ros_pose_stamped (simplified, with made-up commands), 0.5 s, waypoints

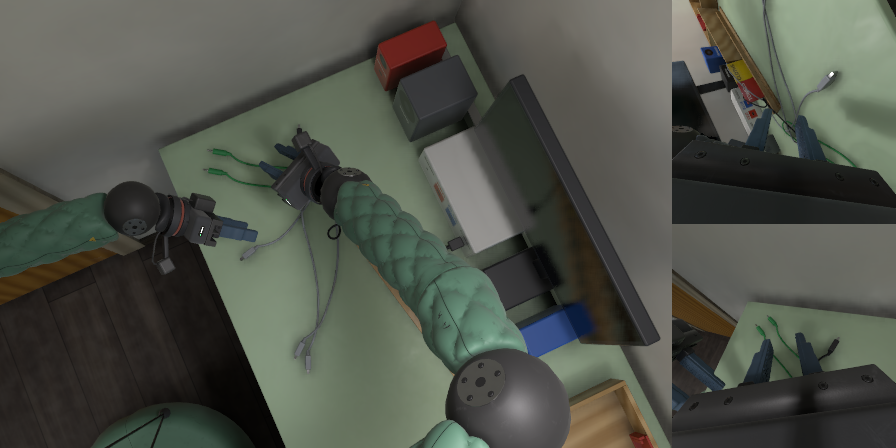R 840 24 917, 15 74 -65, 97 -24 -6, 32. L 702 17 895, 26 -77 -58, 19 63 -75, 34. Base. Camera 597 -188 2133, 15 5 -99, 43 -90 2
right_pose: {position: {x: 0.8398, y: 0.0243, z: 0.9171}, orientation: {x: -0.724, y: -0.549, z: -0.313, w: 0.277}}
right_gripper: {position: 0.0324}
left_pose: {position: {x: 0.7025, y: 0.0172, z: 0.8951}, orientation: {x: 0.031, y: 0.888, z: -0.429, w: 0.163}}
left_gripper: {position: 0.0340}
base: {forward: 0.0000, left: 0.0000, turn_left: 0.000}

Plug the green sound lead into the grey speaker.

right_pose: {position: {x: 0.8391, y: 0.0855, z: 0.9046}, orientation: {x: -0.609, y: -0.681, z: -0.265, w: 0.309}}
left_pose: {position: {x: 0.7035, y: 0.0170, z: 0.8960}, orientation: {x: 0.031, y: 0.888, z: -0.429, w: 0.163}}
